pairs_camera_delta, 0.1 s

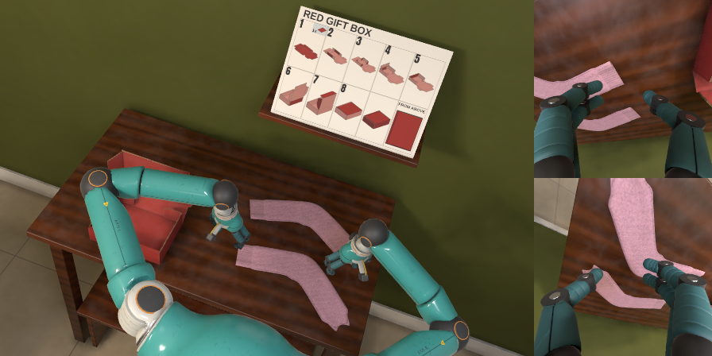R 214 246 1594, -20 47 86, -96 8 -27, 55, tips 0 -37 146, 12 35 146, -12 35 147. L -106 160 1613, 0 50 86, -81 -51 29, 55, tips 0 37 145, 12 -35 147, -12 -36 146. Base. Camera 1455, 13 -66 -74

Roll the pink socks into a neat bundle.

R: position x=-2 y=+12 z=+13 rotation rx=+0.0 ry=+0.0 rz=-0.1 grip=+1 thumb thumb_x=+0 thumb_y=+0 thumb_z=+0 index index_x=+0 index_y=+0 index_z=+0 middle middle_x=+0 middle_y=+0 middle_z=+0 | L: position x=-2 y=+12 z=+13 grip=+1 thumb thumb_x=+0 thumb_y=+0 thumb_z=+0 index index_x=+0 index_y=+0 index_z=+0 middle middle_x=+0 middle_y=+0 middle_z=+0 | base forward=+0 left=+0 turn_left=+0.0
